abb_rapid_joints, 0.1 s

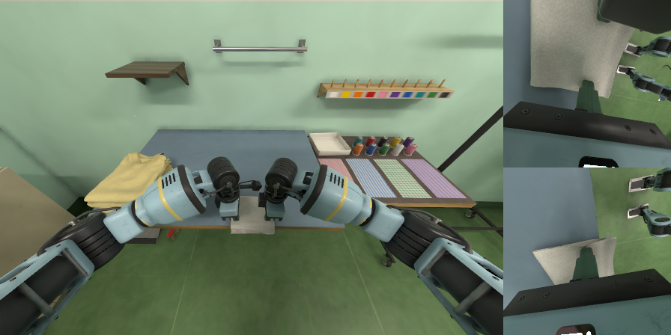R joints 83 20 -69 93 -118 93 154, 495 -56 15, 1 10 -99, -100 -1 -1, 0. L joints 82 19 -67 92 -119 96 154, 495 54 16, -1 -10 -100, -100 0 1, 0. Torso joints 420. Base. Head 0 43. Camera 190 0 533, 73 0 -68, 0 -100 0
T_ROB_R: MoveAbsJ [83.2,20.4,-69.2,92.6,-117.6,93.1,154.0], vmax, fine, tool0;
T_ROB_R: g_MoveTo 0.0;
T_ROB_L: MoveAbsJ [81.7,19.1,-66.6,91.5,-118.5,95.6,153.5], vmax, fine, tool0;
T_ROB_L: g_MoveTo 0.0;
Set_torso [419.7];
Set_base [0.0,0.0,0.0];
Set_head [0.1,43.0];

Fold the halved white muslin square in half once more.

T_ROB_R: MoveAbsJ [83.2,20.4,-69.2,92.3,-117.5,93.0,153.9], vmax, fine, tool0;
T_ROB_L: MoveAbsJ [81.5,19.1,-66.7,91.3,-118.5,95.5,153.4], vmax, fine, tool0;
Set_base [0.1,0.0,0.0];
